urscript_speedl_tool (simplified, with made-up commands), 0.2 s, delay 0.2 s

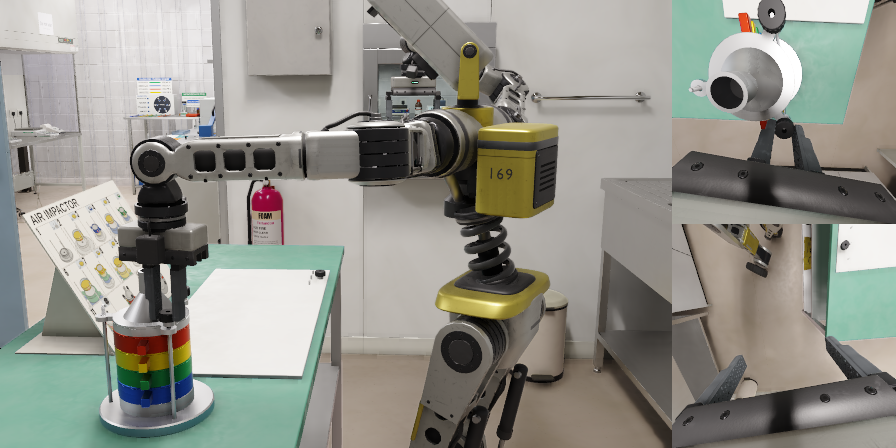R 200 124 1818, 0 100 0, -100 0 -7, 110. L -236 316 904, 0 100 0, 97 0 -25, 24. Base. Camera 496, 0 21 98, 100 1 0

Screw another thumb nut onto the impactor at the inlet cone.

right: speedl(in_tool([0.000, 0.000, 0.000, 0.00, 0.00, 0.00]), a=5)
right: rq_move(0)
left: speedl(in_tool([-0.001, -0.004, 0.000, 0.01, 0.01, 2.08]), a=5)
left: rq_move(223)
set_base([0.000, 0.000, 0.00])
